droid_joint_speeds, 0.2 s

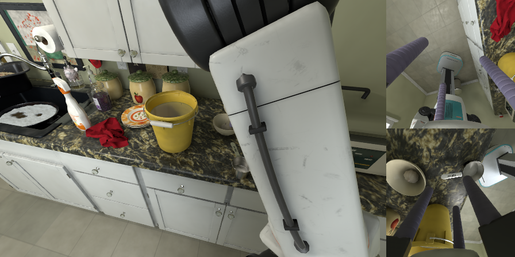R joints 155 -16 -49 113 54 -77 38, 450 -466 192, -1 0 -100, -97 -24 1, 71. L joints 146 8 16 54 23 -116 81, 689 243 365, 0 0 -100, 56 -83 0, 116. Torso joints 712. Camera 129 -45 570, 65 -41 -64, -53 -85 0

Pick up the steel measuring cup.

[-0.15, 0.04, 0.22, 0.25, 0.00, 0.56, 0.04, 0.39, -0.06, 0.03, -0.02, -0.09, 0.05, -0.07, 0.04, 0.00, 0.001]
